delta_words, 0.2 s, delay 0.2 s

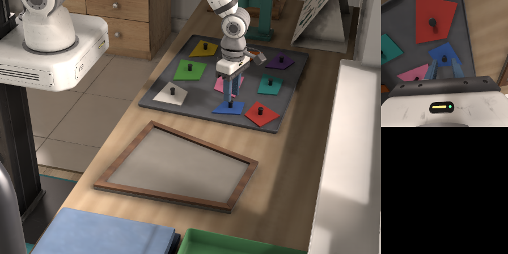R 132 930 1548, 0 100 0, -56 0 -83, 34. Base. Camera 984, 1 56 83, 100 -1 0

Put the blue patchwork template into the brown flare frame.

R down 8 tipaway 0 B500500500
